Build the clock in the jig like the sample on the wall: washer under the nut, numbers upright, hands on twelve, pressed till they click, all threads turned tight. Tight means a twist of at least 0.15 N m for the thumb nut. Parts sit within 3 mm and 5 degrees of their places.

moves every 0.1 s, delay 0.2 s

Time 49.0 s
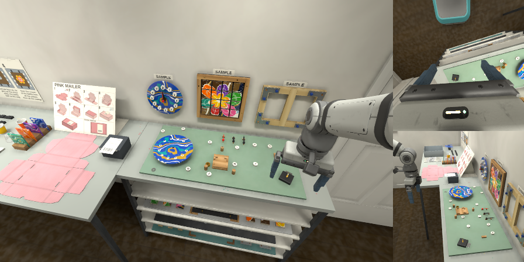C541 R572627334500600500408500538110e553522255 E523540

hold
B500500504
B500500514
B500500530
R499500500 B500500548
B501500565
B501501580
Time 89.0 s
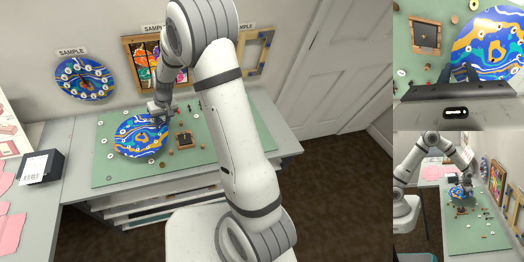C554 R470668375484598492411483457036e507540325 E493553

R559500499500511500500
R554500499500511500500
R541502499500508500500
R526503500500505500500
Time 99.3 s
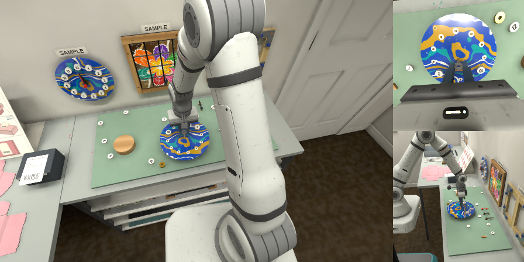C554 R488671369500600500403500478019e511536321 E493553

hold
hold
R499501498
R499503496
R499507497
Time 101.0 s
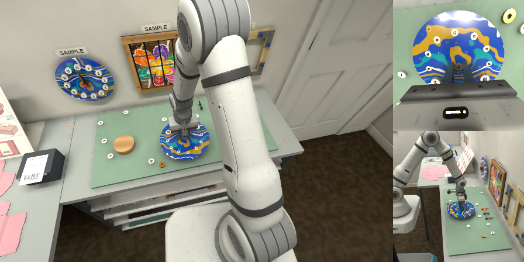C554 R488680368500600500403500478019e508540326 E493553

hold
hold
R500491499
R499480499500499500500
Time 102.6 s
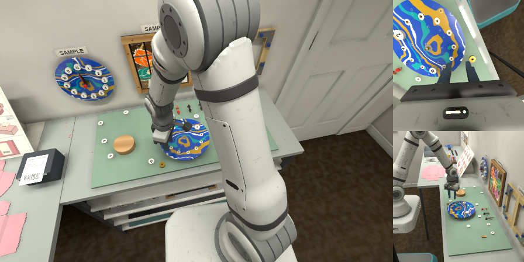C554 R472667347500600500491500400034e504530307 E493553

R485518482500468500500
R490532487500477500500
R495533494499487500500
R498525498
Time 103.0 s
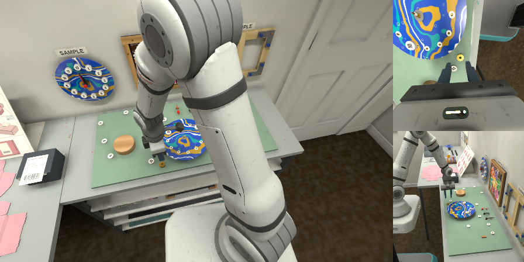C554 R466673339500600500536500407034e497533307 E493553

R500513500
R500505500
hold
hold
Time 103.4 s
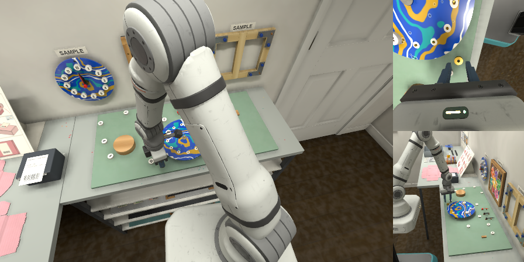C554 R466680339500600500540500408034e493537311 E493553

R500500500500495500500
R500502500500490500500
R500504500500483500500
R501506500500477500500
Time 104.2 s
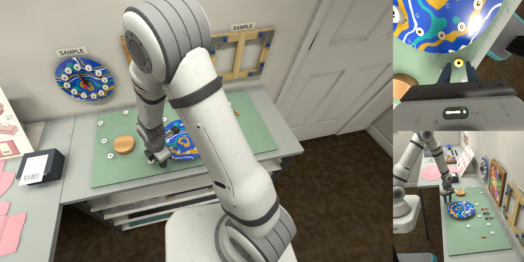C554 R466684339500600500573500432034e492539313 E493553

R500509499500498500500
hold
R500500500
hold
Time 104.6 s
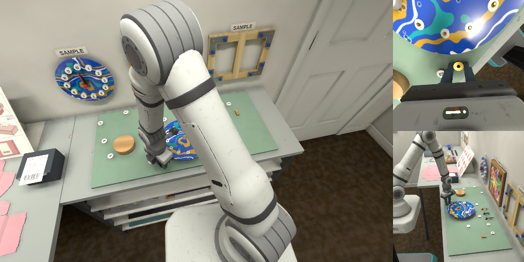C554 R466687339500600500578500437024e490542315 E493553

hold
R500491500
R500480501500499500500
R503464503500497500500
R507456508500493500500
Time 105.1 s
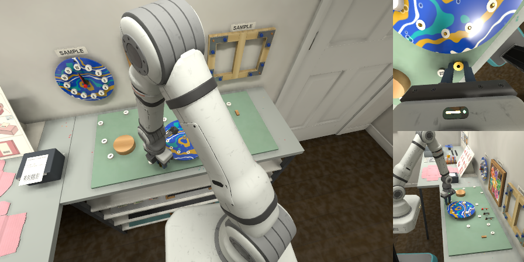C554 R466684339500600500578500437024e492539313 E493553

R518464523500482500500
R528479537500470500500
R534492546500464499500
R535498546500462499500
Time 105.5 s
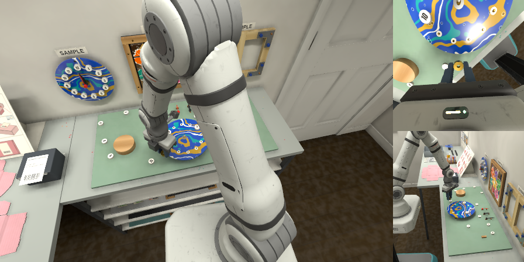C554 R472670348499600500591501458024e503532310 E493553

R532500541500465499500
R526500535501471500500
R518503524501480500500
R511504514501487500500
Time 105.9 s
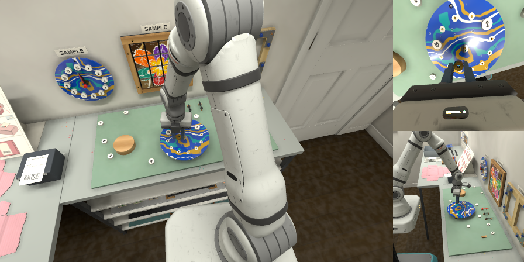C554 R485669365500600500600500506024e510534318 E493553

R505503507
R502501502500498500500
hold
hold
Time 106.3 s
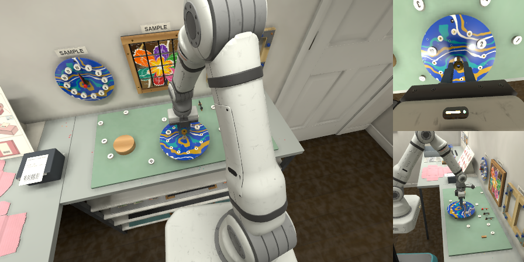C554 R488670369499600500598501518024e511535321 E493553

R499502499
R499503499
R499507499
R500509499
R500511499
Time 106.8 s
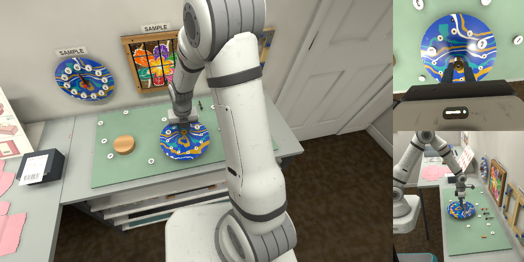C554 R488671369499600500598501517024e511536321 E493553

R500511500
R500512500
R500511500
R500507500
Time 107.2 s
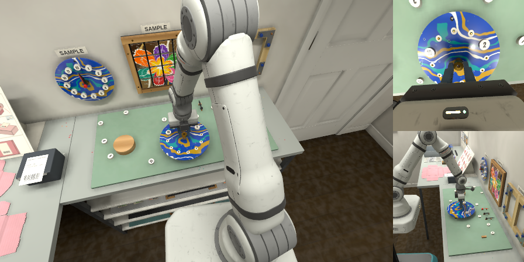C554 R488676369499600500598501517024e509538324 E493553

hold
hold
R500502500500524500500
R500502500500549500500
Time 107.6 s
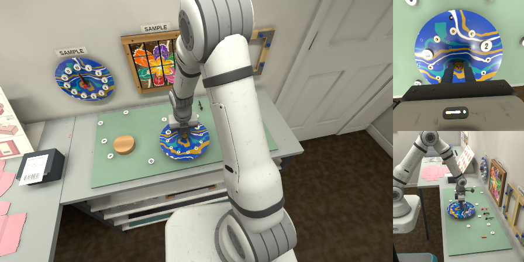C554 R488678369500600500598500517024e509539326 E493553

R500502500500561500500
R500502500500563500500
R500502500500563500500
R500502500500563500500
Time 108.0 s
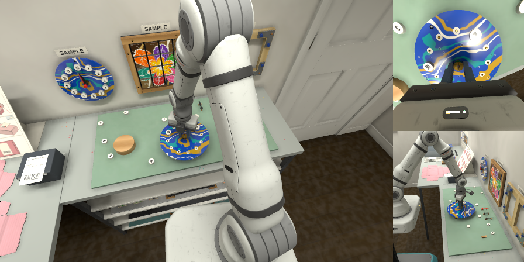C554 R488678369500600500589500454024e509539326 E493553

R500502500500562500500
R500502500500562500500
R500502499500563500500
R500502499500563500500
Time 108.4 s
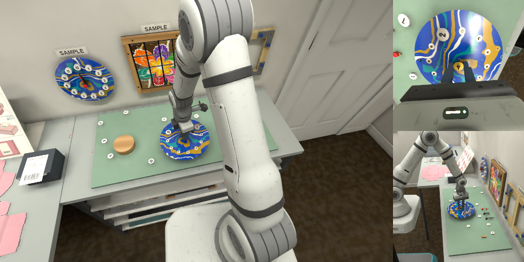C554 R488678369500600500520500402024e509539326 E493553

R500502499500563500500
R500502499500563500500
R500502499500563500500
R500502499500562500500
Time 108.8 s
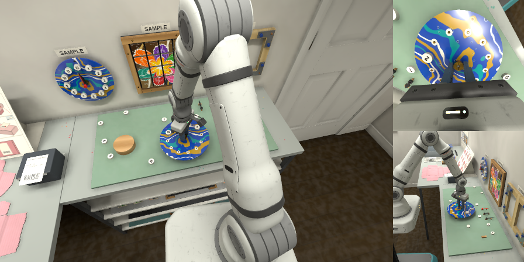C554 R488678369500600500436500423024e509539325 E493553

R500502499500562500500
R499502499500563500500
R499502499500563500500
R499502499500562500500
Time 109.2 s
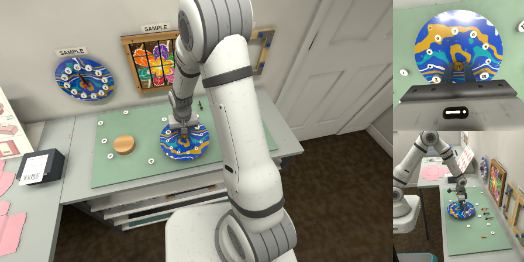C554 R488678369500600500400500500024e509539326 E493553

R499502499500562500500
R499502500500563500500
R499502500500563500500
R499502500500563500500
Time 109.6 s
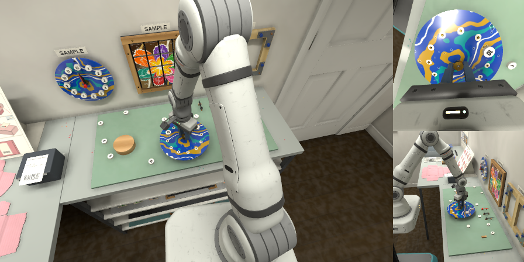C554 R488678369500600500437500578024e509540326 E493553

R499502500500563500500
R499502500500563500500
R499502500501562500500
R499502500501558500500
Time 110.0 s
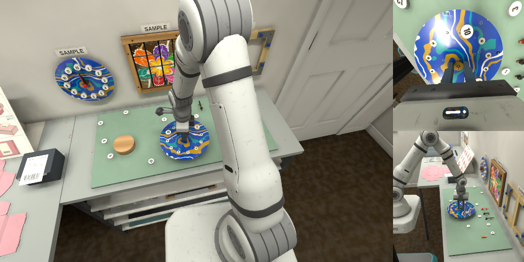C554 R488678369500600500521500598024e509540326 E493553

R499502500500538500500
R499502500500516501500
hold
hold
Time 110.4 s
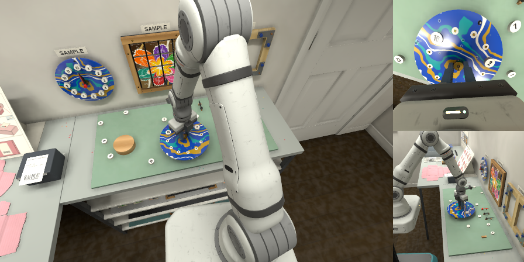C554 R488678369500600500577500564024e509540326 E493553

R499502500500500500510
R499502500500500500506
hold
hold
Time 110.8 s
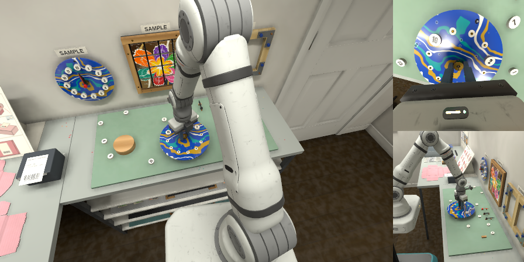C554 R488679369500600500577500564030e509540326 E493553

R501499500500496500500
R500499500500476500500
R500500500500453500500
R500500500500441500500
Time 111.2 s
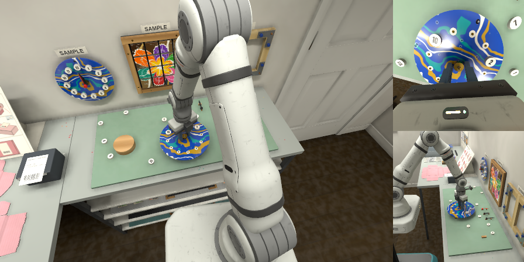C554 R488679369500600500574500568030e509540326 E493553

R500500500500439500500
R500500500500438500500
R500500499499438500500
R500500499499438499500
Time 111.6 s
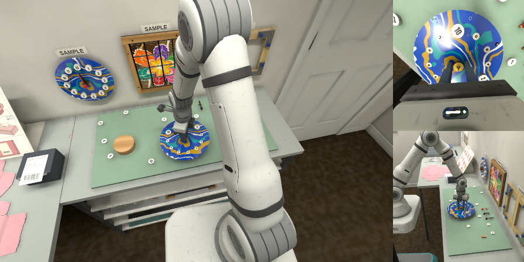C554 R488679369500600500500500600030e509540326 E493553

R500500500500438500500
R500499500500438500500
R500499500500438500500
R500500500500438500500
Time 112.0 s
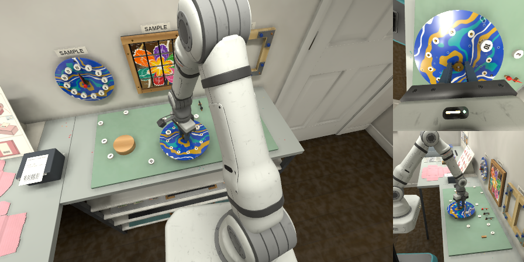C554 R488679368500600500422500563030e509540326 E493553

R500500500500438500500
R501500500499439499500
R500500500499439499500
R500500500500438500500
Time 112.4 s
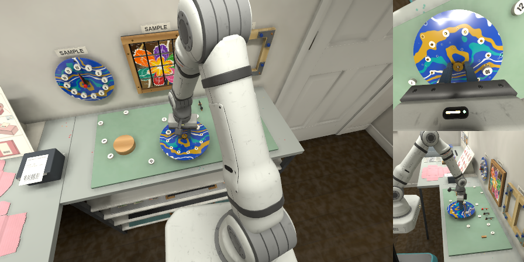C554 R488679368500600500402500480030e508540326 E493553

R500500500500438500500
R500499500500438500500
R500500500500438500500
R500500500500438500500
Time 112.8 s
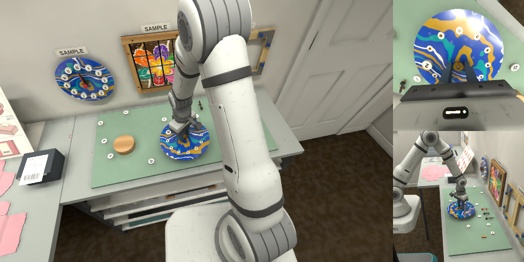C554 R488679369501600501454501411030e508540326 E493553

R501500499500438500500
R500500499500438499500
R500500500500439499500
R500500500499439500500
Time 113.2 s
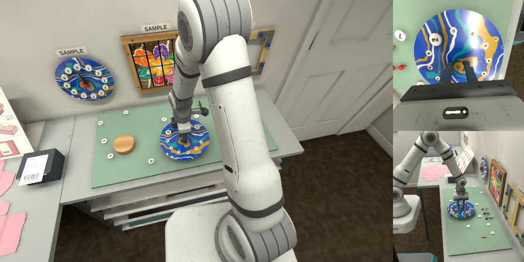C554 R488679368500600501540501408030e509540326 E493553

R500500500499438500500
R500499500500438500500
R500499500500442500500
R500500500500463500500
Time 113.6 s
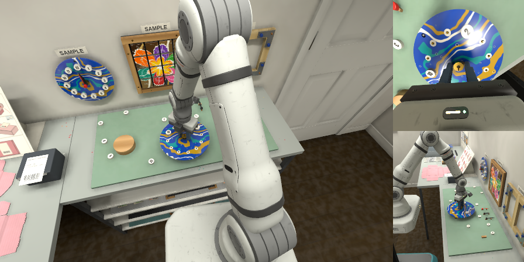C554 R488679368500600500596500472030e509540326 E493553

R500500500500485500470
hold
hold
hold
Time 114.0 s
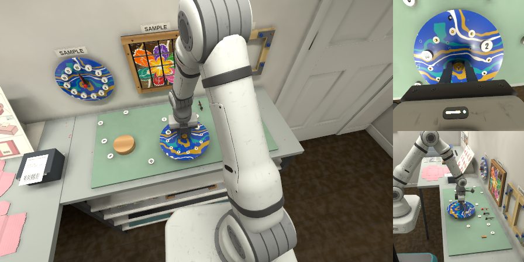C554 R488679368500600500599500517024e509540326 E493553

R500500500500505500500
R500500500500525500500
R500500500500547500500
R500500500500559500500
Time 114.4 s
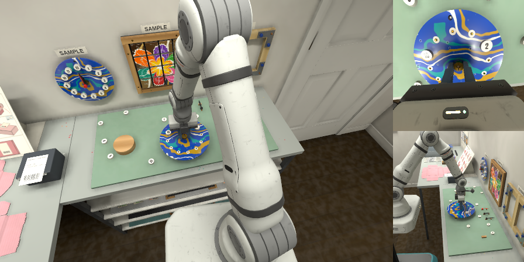C554 R488679369500600500599500511023e509540326 E493553

R500500500500561500500
R500500500501562500500
R500500500501562500500
R500500500500562500500
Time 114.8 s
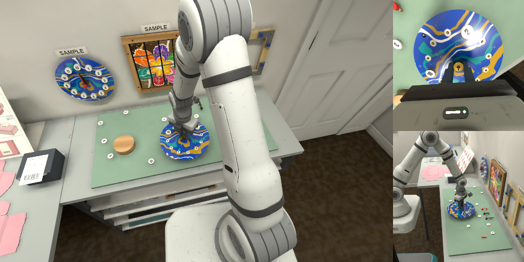C554 R488679369500600500575500434023e509540326 E493553

R500500500500562500500
R499500500500562500500
R499500499501562500500
R500500499501562500500
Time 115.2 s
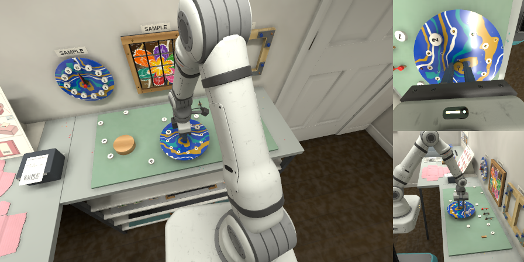C554 R488679369501600500496500400022e508540326 E493553

R500500499501562501500
R500500500500562501500
R499500500500562500500
R499500500500562500500
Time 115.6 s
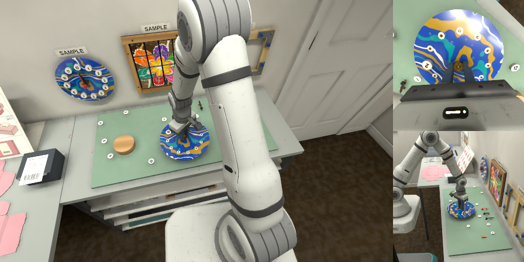C554 R488679368500600501420501440022e508540326 E493553

R499500500501562500500
R500500499501562500500
R499500499500561500500
R499500500500561501500
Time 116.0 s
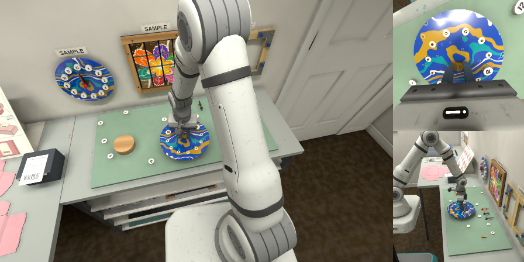C554 R488679369501600500403501524022e508540326 E493553

R499500500501562501500
R499500500501562500500
R499500500500562500500
R499500500500562501500
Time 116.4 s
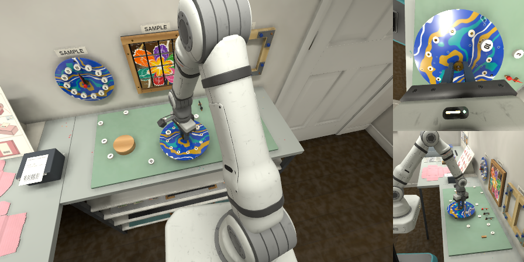C554 R488679368500600500457500590022e508540326 E493553

R499500500501562501500
R499500500501562500500
R499500500500558500500
R499500500500537500500
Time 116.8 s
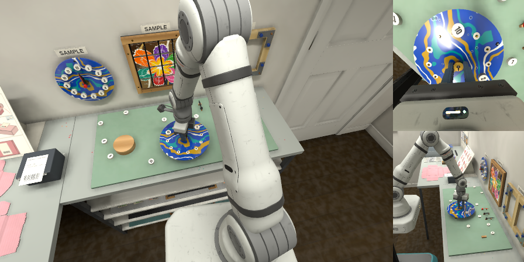C554 R488679368500600500543500590022e509540326 E493553

R499500500500515500500
hold
hold
R499500500500499500510
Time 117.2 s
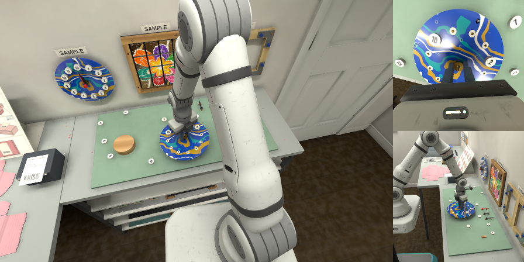C554 R488679368500600500578500563022e509540326 E493553

R499500500500499500508
hold
hold
R500500500500496501500
R501500500500475500500
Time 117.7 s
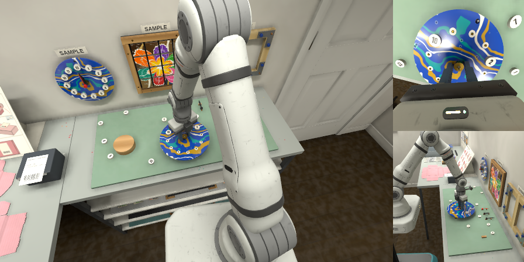C554 R488679368500600500578500563030e509540326 E493553

R501500500500453500500
R500500500500441500500
R500500500500439500500
R500500500500438500500
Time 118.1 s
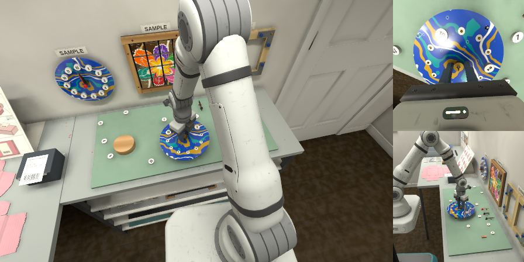C554 R488679369500600500543500590030e509540326 E493553

R500500500499438500500
R500500500499438500500
R500499500500438500500
R500499500500438500500
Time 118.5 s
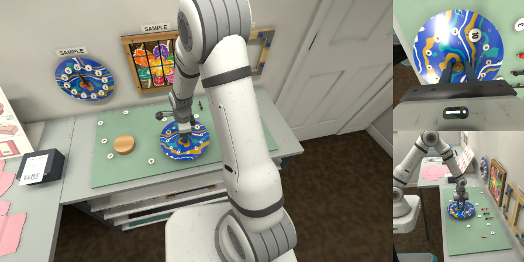C554 R488679369500600499457501590030e509540326 E493553

R500500500500438500500
R500500500500438500500
R500500500500438500500
R500499499500438499500
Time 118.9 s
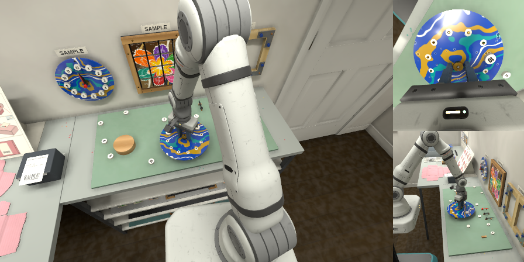C554 R488679369500600500403500524030e508540326 E493553

R500500499500439499500
R500500500500439500500
R500500500499438500500
R500500500499438500500
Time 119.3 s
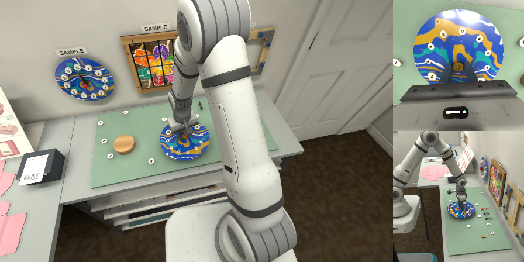C554 R488679368501600501420501440030e508540326 E493553

R500500500500438500500
R500500500500438500500
R501499500500438500500
R500500500500438500500
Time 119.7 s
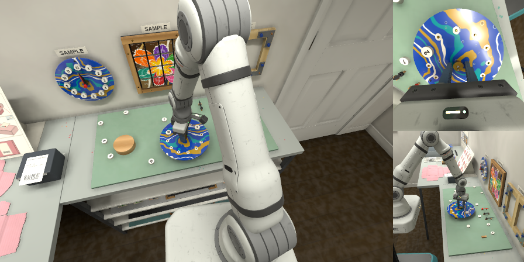C554 R488679369500600500496500400030e509540326 E493553

R500500500500439500500
R500500499500439500500
R500499500500438500500
R500499500500438500500
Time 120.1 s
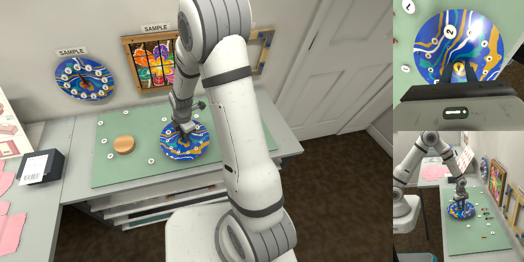C554 R488679369500600500575500433030e509540326 E493553

R500500500500442500500
R500500500500463500500
R500500500500485500470
hold
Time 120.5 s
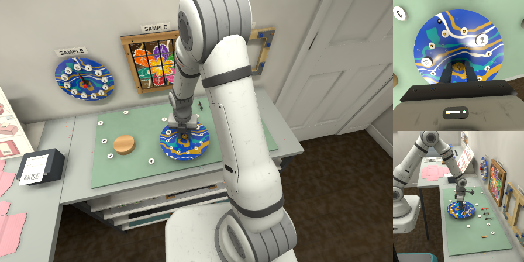C554 R488679368500600500599500511030e509540326 E493553

hold
hold
hold
hold
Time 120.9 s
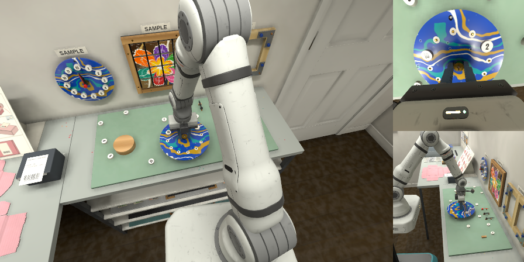C554 R488679369500600500599500516024e509540326 E493553

R500500500500504500500
R500500500500525500500
R500500500500547500500
R500500499500559500500
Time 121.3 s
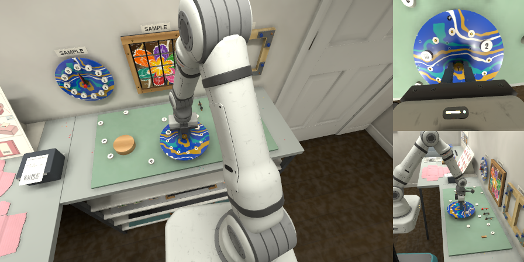C554 R488679369500600500600500503023e509540326 E493553

R499500499500562500500
R499500499500562500500
R499500500500562500500
R499500500500562500500
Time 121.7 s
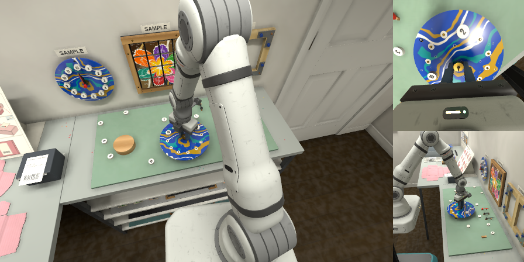C554 R488679368500600500567500426023e508540326 E493553

R499500500500562500500
R499500500501561500500
R499500500501561500500
R499500500500562500500
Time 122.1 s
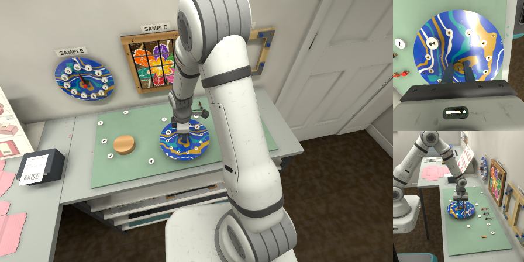C554 R488679368501600500485501401023e508540326 E493553

R499500500500562501500
R499500500501562501500
R499500500501562500500
R499500500500562500500
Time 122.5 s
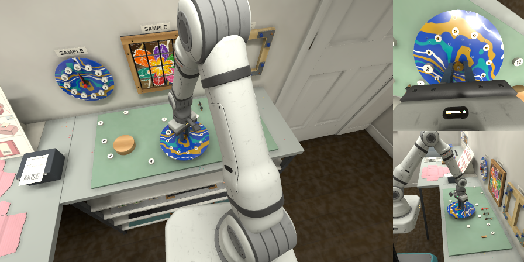C554 R488679368501600500414501449023e508540326 E493553

R499500500500562501500
R499500500501562501500
R499500500501562500500
R499500500500561500500
